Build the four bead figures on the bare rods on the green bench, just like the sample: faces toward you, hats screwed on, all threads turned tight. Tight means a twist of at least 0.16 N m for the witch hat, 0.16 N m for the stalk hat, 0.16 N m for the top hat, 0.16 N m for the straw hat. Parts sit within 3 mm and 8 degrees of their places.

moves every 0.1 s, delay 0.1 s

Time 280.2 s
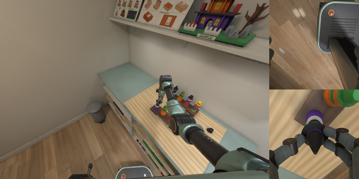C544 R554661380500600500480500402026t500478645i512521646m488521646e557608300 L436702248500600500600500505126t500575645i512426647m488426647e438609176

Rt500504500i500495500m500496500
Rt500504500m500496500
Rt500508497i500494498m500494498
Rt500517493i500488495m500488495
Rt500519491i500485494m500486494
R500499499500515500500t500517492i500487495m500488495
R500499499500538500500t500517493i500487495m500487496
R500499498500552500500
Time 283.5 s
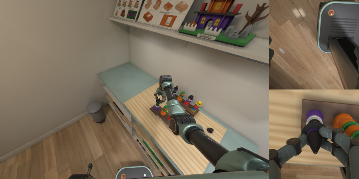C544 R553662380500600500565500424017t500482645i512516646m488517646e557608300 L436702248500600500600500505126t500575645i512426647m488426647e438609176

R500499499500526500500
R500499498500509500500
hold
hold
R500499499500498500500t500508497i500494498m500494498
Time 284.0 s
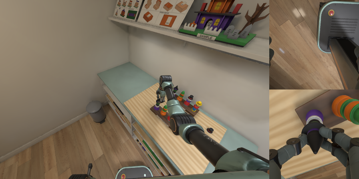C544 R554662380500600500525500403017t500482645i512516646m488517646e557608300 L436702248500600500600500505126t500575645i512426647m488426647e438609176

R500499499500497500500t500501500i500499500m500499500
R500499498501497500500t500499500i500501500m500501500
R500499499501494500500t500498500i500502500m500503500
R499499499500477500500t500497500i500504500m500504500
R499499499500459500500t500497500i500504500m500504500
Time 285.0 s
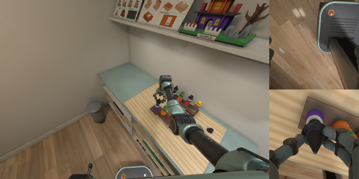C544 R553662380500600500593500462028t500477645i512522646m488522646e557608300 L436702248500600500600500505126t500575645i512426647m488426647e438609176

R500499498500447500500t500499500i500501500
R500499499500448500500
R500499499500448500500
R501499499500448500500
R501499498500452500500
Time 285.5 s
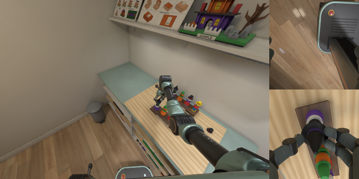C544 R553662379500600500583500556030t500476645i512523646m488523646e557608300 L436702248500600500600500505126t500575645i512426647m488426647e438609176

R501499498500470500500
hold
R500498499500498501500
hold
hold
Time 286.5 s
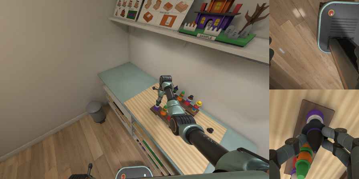C544 R553661379500600499549501587021t500481646i512519646m488519647e557608300 L436702248500600500600500505126t500575645i512426647m488426647e438609176

Rt500499500i500496500m500500499
Rt500506498i500497499m500496499
R500500499t500516494i500491496m500490496
Rt500523490i500485494m500484494
Rt500518493i500488496m500488496
R500500499500504500500m500488496
R500500500500523500500t500516493
R500501500500544500500t500518492i500487495m500486495
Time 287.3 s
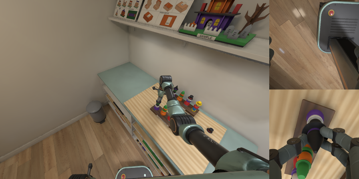C544 R553662379500600500551501586016t500483645i512517646m488516646e557608300 L436702248500600500600500505126t500575645i512426647m488426647e438609176

R500501500500555499500t500521490i500485494m500484494
R500501500500559499500t500523488i500483493m500483493
R500501500500560500500
R501501500500559500500t500522489
R501501500500560500500
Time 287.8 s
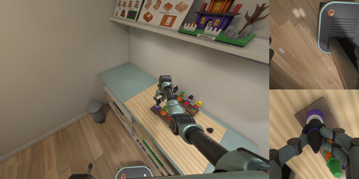C544 R553662380500600500600500508016t500484645i512517646m488516646e557608301 L436702248500600500600500505126t500575645i512426647m488426647e438609176

R501502499500556500500
R501502499500538500500
R500502497500516500500i500485494m500480492
hold
hold
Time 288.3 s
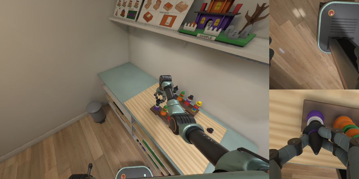C544 R553661380500600501577500436015t500485644i512514646m488519646e557608300 L436702248500600500600500505126t500575645i512426647m488426647e438609176

Rt500516493i500489496m500482494
R499501496t500506498i500496498m500493498
Rt500499500i500501500m500501500
R501500497t500498500i500502500m500502500
R508495501499498500500t500497500i500504500m500503500
R519492507500494500500t500497500i500504500m500504500
R537495514500487500500t500489500i500513500m500511500
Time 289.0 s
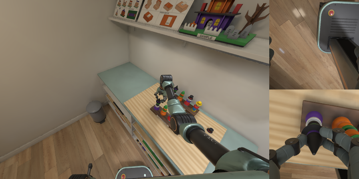C544 R556660381500600500578500438022t500480645i512517646m488521647e558607301 L436702248500600500600500505126t500575645i512426647m488426647e438609176

R551502514500482500500t500486501i500514501m500511500
R556506498500480500500m500508500
R553508477500479500500
R548508462501479500500i500503500
R542507456501479500500
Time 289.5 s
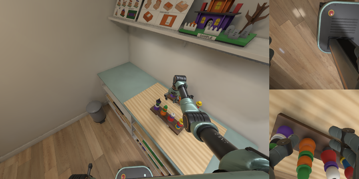C544 R582663379500600500595500468048t500467645i512531647m488532647e572604301 L436702248500600500600500505126t500575645i512426647m488426647e438609175

R541508453500479500500
R541508453499479500500
R540508454499480500500
R539508455500480500500
R540508454500479500500
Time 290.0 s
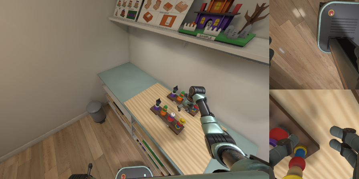C544 R604668355500600500600500506049t500467645i512533647m488532647e594615279 L436702248500600500600500505126t500575645i512426647m488426647e438609176

R540507453500479500500
R541507453500479501500
R540508454500480501500
R539508455500480500500
R538507457500481500500
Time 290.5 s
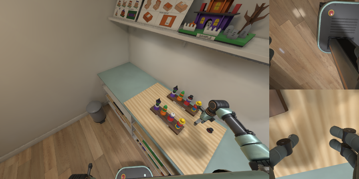C544 R627672331500600500590500544049t500467645i512533647m488532647e618605254 L436702248500600500600500505126t500575645i512426647m488426647e437609177

R532505463500483500500
R523504473500488500500
R512502485499494500500
R503500495499498500500
hold
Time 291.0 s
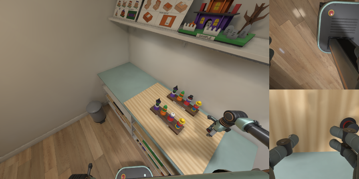C544 R640675316500600500577500564049t500467645i512533647m488532647e631586243 L435702248500600500600500505126t500575645i512426647m488426647e437609177

hold
hold
hold
B498498505
B494493518
B489485536
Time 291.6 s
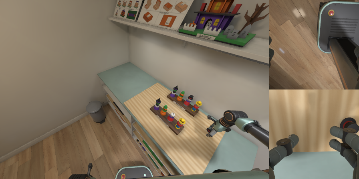C544 R640675316500600500577501564049t500467645i512533647m488532647e631587243 L436702248500600500600500505126t500575645i512426647m488426647e438609176

B485479550
B483476558
B483476559
B485479551
B489484539
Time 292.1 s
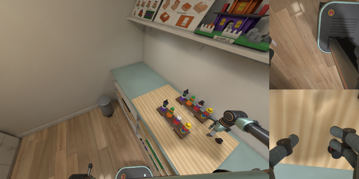C544 R639675316500600500577501564049t500467645i512533647m488532647e630587244 L435701249500600500600500505126t500575645i512426647m488426647e437609177

B495493519
hold
hold
R498498501
hold
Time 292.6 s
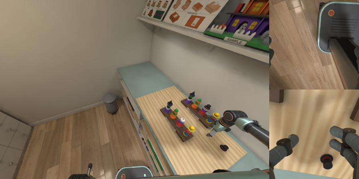C544 R639675316500600500577500564049t500467645i512533647m488532647e631586243 L435702248500600500600500505126t500575645i512426647m488426647e437609176

hold
hold
hold
hold
R508502492500495500500
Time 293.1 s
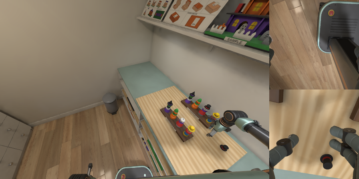C544 R640675316500600500577501564049t500467645i512533647m488532647e631587243 L435701248500600500600500505126t500575645i512426647m488426647e437609177

R521507483500490499500
R531511476501485500500
R537513471501482500500
R540514469500481500500
R538514470500481500500
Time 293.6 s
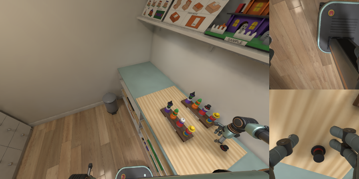C544 R652680307500600500562500578049t500467645i512533647m488532647e634580241 L436702248500600500600500505126t500575645i512426647m488426647e437609177

R531511475500483499500
R524508480500487499500
R512504490500493500500
R503501497
hold
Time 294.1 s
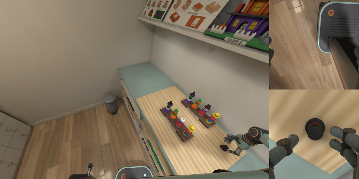C544 R667686295500600500541500591049t500467645i512533647m488532647e633582240 L435702248500600500600500505126t500575645i512426647m488426647e437609177

hold
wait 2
R499498500
R499498501
hold
hold
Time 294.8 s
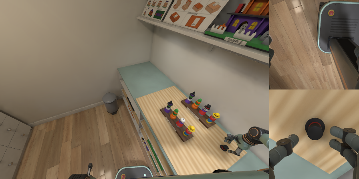C544 R668686296500600500540500592049t500467645i512533647m488532647e633582240 L435702248500600500600500505126t500575645i512426647m488426647e437609177

hold
R500510499t500508500i500492500m500492500
R500521499t500512500i500488500m500488500
R499522499t500512500i500488500m500488500
R499517500t500508500i500492500m500492500
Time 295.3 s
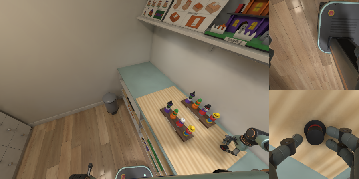C544 R668692296499600500540500592032t500475646i512524647m488524647e630589240 L435702248500600500600500505126t500575645i512426647m488426647e437609177

R499510500t500507498i500495499m500495499
R499504500t500515494i500489496m500489496
R499500499500500499500t500522490i500483493m500482493
Rt500522490i500483493m500482493
Ri500483494m500482493
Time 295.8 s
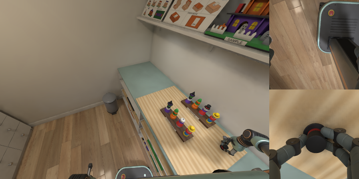C544 R668696295500600500540500592019t500483644i512518646m488519646e627595242 L436702248500600500600500505126t500575645i512426647m488426647e437609177

hold
Rm500482493
hold
R499497500
R496487502500497500500
R491476505500491500500
R482474510500478500500
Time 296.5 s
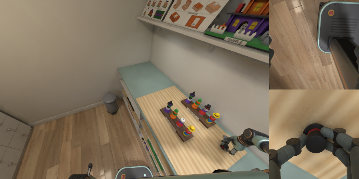C544 R667692296500600500537500593018t500483644i512518646m488518646e628592241 L435702248500600500600500505126t500575645i512426647m488426647e437609177

R472477515500465500500
R468478518500459500500
R468479518499458500500
R468480518500458500500
R468480518500459501500
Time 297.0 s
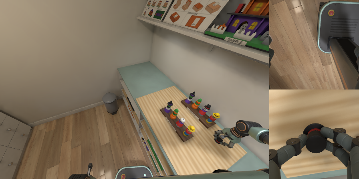C544 R652680305501600500470500595018t500483644i512518646m488518646e634578241 L435702248500600500600500505126t500575645i512426647m488426647e437609177

R468479518500458501500
R468479518500458500500
R468480518500458500500
R468480518500459500500
R468480518500458500500
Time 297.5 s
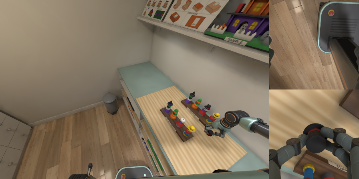C544 R635670314500600500411500546018t500483644i512518646m488518646e636573244 L436702248500600500600500505126t500575645i512426647m488426647e437609177

R468480518500458500500
R467480518500458501500
R467480518500458500500
R468480518500458500500
R467480518500457500500
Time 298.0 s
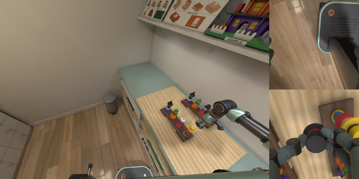C544 R618659324500600500405500468018t500483644i512518646m488518646e631586246 L436702248500600500600500505126t500575645i512426647m488426647e437609177

R468481518500458500500
R467482518500458500500
R467487518500458500500
R466495518500460500500
R475509513500474500500
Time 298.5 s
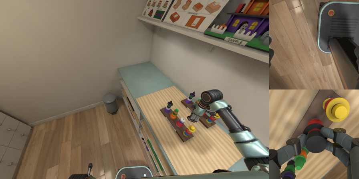C544 R600651334499600500456500410018t500483644i512518646m488518646e616606256 L436702248500600500600500505126t500575645i512426647m488426647e438609176

R485518508500487500500
R494514503
R498504500
hold
hold
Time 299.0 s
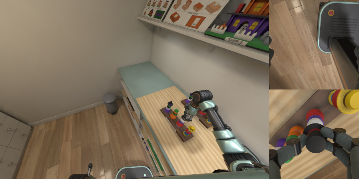C544 R594657337499600500472499404018t500483644i512518646m488518646e605616261 L436702248500600500600500505126t500575645i512426647m488426647e438609176

R500499499
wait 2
R501500498
hold
R500499499
hold
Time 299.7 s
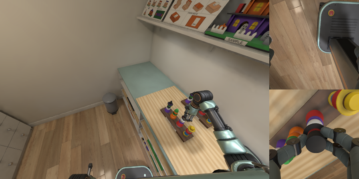C544 R595657337499600500472500404018t500483644i512518646m488518646e605616260 L436702248500600500600500505126t500575645i512426647m488426647e438609176

hold
R499503499
R499506499500500499500
R499507499
R499506500
R499505500
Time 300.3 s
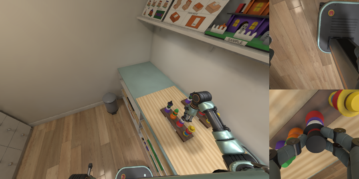C544 R595659337500600500472500404018t500483644i512518646m488518646e604617260 L436702248500600500600500505126t500575645i512426647m488426647e438609176

R499504499
R499503499
hold
hold
R500500499501524500500
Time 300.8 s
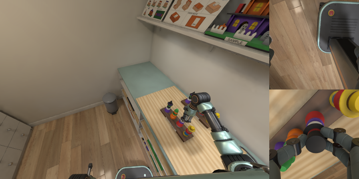C544 R595661337500600500472500404018t500483644i512518646m488518646e603617260 L436702248500600500600500505126t500575645i512426647m488426647e438609177

R500500499501548500500
R500500498500557500500
R500500498500558500500
R499500498500558500500
R499500498500558500500
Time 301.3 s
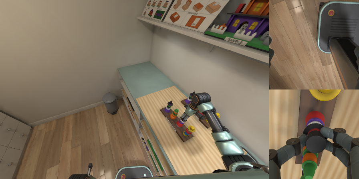C544 R595661337500600500413500450018t500483644i512518646m488518646e604617259 L436702248500600500600500505126t500575645i512426647m488426647e438609176

R499500498500559500500
R498500498500559500500
R498500498500559500500
R498500498500557500500
R497500499500558500500
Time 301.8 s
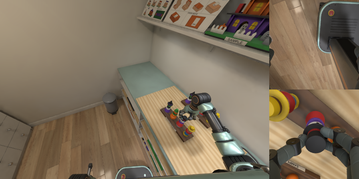C544 R595661336500600500416500554018t500483644i512517646m488518646e604617259 L436702248500600500600500505126t500575645i512426647m488426647e438609176

R497500499500558500500
R497500499500558500500
R497501500500558500500
R497500500500558500500
R497500500500558500500
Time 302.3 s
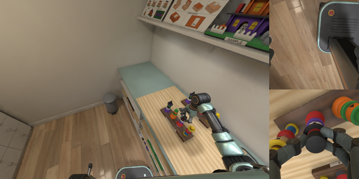C544 R594661336500600500508500600018t500483644i512517646m488518646e603617259 L436702248500600500600500505126t500575645i512426647m488426647e438609177

R498501501500558500500
R498500501500557500500
R498500501500557500500
R498501501500558500500
R499500501500558500500
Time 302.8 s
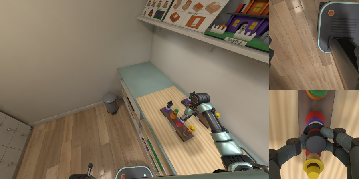C544 R594661337500600500592500540018t500483644i512518646m488518646e603618259 L436702248500600500600500505126t500575645i512426647m488426647e438609177

R499500501500558500500
R500501501500557500500
R500500501500558500500t500520491i500483493m500482493
R500500501500558500500
R500501501500555500500
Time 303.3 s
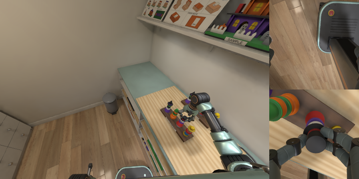C544 R594661337500600500579500438018t500483644i512518646m488518646e603618260 L436702248500600500600500505126t500575645i512426647m488426647e438609177

R500500500500534500500
R499500500500512500500
hold
hold
R499500499501498500500t500515494i500487495m500486495
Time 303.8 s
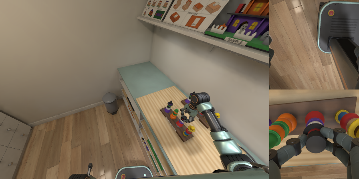C544 R594661337500600500536500407018t500483644i512518646m488518646e602618260 L436702248500600500600500505126t500575645i512426647m488426647e438609177

R499499498501497500500t500505499i500495499m500495499
R499499498500497500500t500499500i500501500m500501500
R499499499500493501500t500498500i500502500m500502500
R499499499500474500500t500498499i500503500m500503500
R499498499500454500500
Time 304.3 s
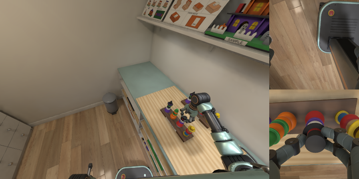C544 R594661337500600500542500409022t500480645i512520646m488519646e603617259 L436702248500600500600500505126t500575645i512426647m488426647e438609176

R499498499500446500500
R499499499500444500500
R499499499500443500500
R499499499500444500500t500499501i500501500m500501500
R500499499500443500500t500498501
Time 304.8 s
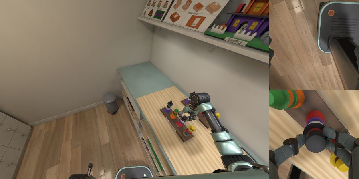C544 R594661337500600500598500482025t500479644i512521646m488521646e603618259 L436702248500600500600500505126t500575645i512426647m488426647e438609176

R500499499500443500500t500498501i500502500m500501500
R500499499500444500500t500498501
R500499499500444500500m500501500
R500499498500443500500
R500499498500444500500i500500501
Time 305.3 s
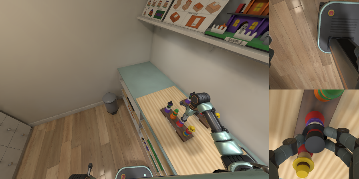C544 R594661337500600499571500570029t500476645i512523646m488522646e603618259 L436702248500600500600500505126t500575645i512426647m488426647e438609176

R500499499500443500500
R500499500500443500500
R500499500500443500500
R500499500500443500500
R500499499500444500500
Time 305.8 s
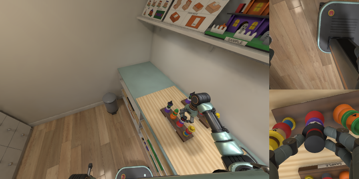C544 R595661336500600500464500593030t500476646i512523647m488523646e603617259 L436702248500600500600500505126t500575645i512426647m488426647e438609176

R500499499500443500500
R500499500500444500500
R499499500500443500500
R499499500500443500500
R499499500500443500500
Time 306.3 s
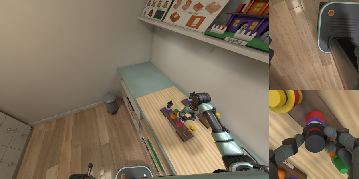C544 R595661337500600500401500515030t500476646i512523647m488523646e604617259 L436702248500600500600500505126t500575645i512426647m488426647e438609176

R499499500500444500500
R499499500500444500500
R499499500500443500500
R499499500500443500500
R499499500500443500500
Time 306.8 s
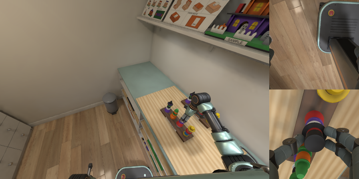C544 R595661337500600500438500421030t500476646i512523647m488523646e603617259 L436702248500600500600500505126t500575645i512426647m488426647e438609176

R499499499500460500500
R500499499500482500500
hold
hold
Rt500502500i500497500m500499501
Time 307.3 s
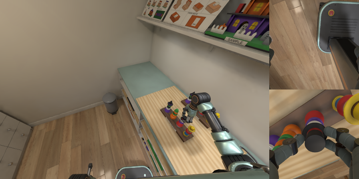C544 R595661337500600500492500400030t500476646i512523647m488523646e603617260 L436702248500600500600500505126t500575645i512426647m488426647e438609176

Rt500505500i500494500m500496501
Rt500505500
Rt500505500i500495500m500494500
Rt500505498i500495498m500496498
Rt500510496i500491497m500493497
Rt500513494i500489495m500491496
R499499499500517500500i500490496m500492497
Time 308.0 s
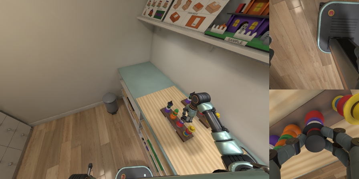C544 R595661337500600500491500400021t500480646i512519647m488518647e603617260 L436702248500600500600500505126t500575645i512426647m488426647e438609176

R499499499500540500500t500513495i500489496m500491497
R499498499500553500500t500514495i500488496
R499498499500557500500t500515495m500490497
R499499499500557499500
R499499499500558499500
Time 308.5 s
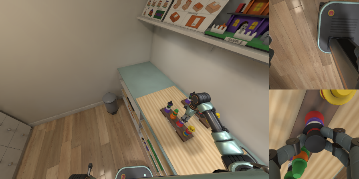C544 R595661337500600500430500429019t500481645i512518646m488518646e603617259 L436702248500600500600500505126t500575645i512426647m488426647e437609176

R499498499500557500500t500514494
R499499499501556500500t500516494i500487496m500490497
R499499499500557500500
R498499499500557500500t500514494i500489496m500491497
R498499499500557500500t500512495m500492497
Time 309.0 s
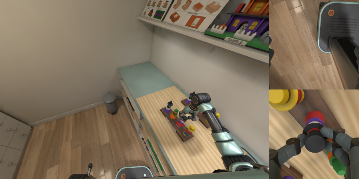C544 R595661337500600500404500528019t500481645i512518647m488517646e603617259 L436702248500600500600500505126t500575645i512426647m488426647e438609177

R498499499500557500500t500513495
R498499499500557500500t500515494i500488496m500491497
R498499499500558500500t500513495i500490497m500493498
R498499499500557500500t500515494i500489496m500491497
R498499500500558500500t500517493i500487495m500490496
